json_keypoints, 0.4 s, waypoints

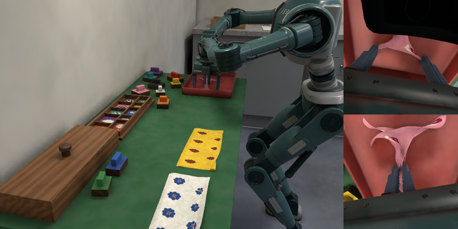R 428 -8 19, 0 1 -100, -99 -14 -1, 8. L 414 104 19, 0 -1 -100, -100 1 0, 93. Base. Camera 217 1477 490, 23 -89 -40, -97 -25 0
{"right": {"points": [427.6, -8.8, 139.1, 442.2, -6.0, 19.2, 414.1, -10.0, 19.1]}, "left": {"points": [413.8, 104.9, 139.1, 358.0, 104.7, 18.9, 470.6, 103.4, 19.3]}, "base": [0.0, 0.0, 0.000]}

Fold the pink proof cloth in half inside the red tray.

{"right": {"points": [429.9, -9.3, 117.1, 444.0, -6.5, -2.9, 415.0, -10.6, -2.9]}, "left": {"points": [412.8, 106.6, 117.1, 354.8, 106.8, -2.3, 468.5, 105.5, -3.4]}, "base": [0.0, 0.1, 0.000]}
